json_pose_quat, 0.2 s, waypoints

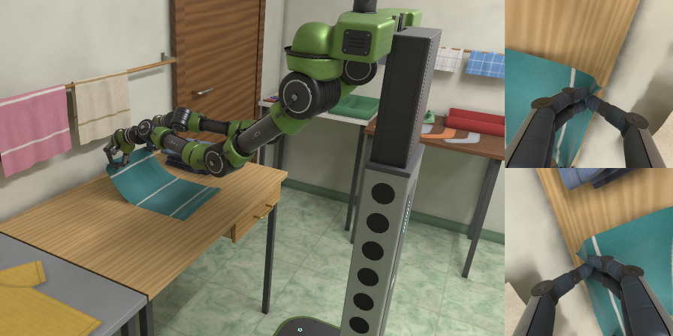R 866 -88 932, 52 0 -85, -84 19 -51, 0, tips 0 -4 141, 12 6 144, -12 7 144. L 869 118 935, 52 0 -85, 84 20 51, 0, tips 0 6 141, 12 -8 144, -12 -9 145. Base. Camera -284 1256 1631, 41 -82 -41, -88 -47 5
{"right": {"position": [0.866, -0.088, 0.932], "rotation": [0.210, -0.613, 0.742, -0.170], "gripper": 0.000, "thumb": [0.000, -0.004, 0.141], "index": [0.012, 0.006, 0.144], "middle": [-0.012, 0.007, 0.144]}, "left": {"position": [0.869, 0.118, 0.935], "rotation": [0.209, 0.609, 0.746, 0.173], "gripper": 0.000, "thumb": [0.000, 0.006, 0.141], "index": [0.012, -0.008, 0.144], "middle": [-0.012, -0.009, 0.145]}, "base": [0.000, 0.000, 0.000]}

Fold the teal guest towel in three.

{"right": {"position": [0.848, -0.089, 0.929], "rotation": [0.212, -0.609, 0.744, -0.173], "thumb": [0.000, 0.012, 0.132], "index": [0.012, -0.010, 0.136], "middle": [-0.012, -0.009, 0.137]}, "left": {"position": [0.841, 0.117, 0.937], "rotation": [0.208, 0.610, 0.745, 0.172], "thumb": [0.000, -0.010, 0.132], "index": [0.012, 0.007, 0.137], "middle": [-0.012, 0.007, 0.137]}}
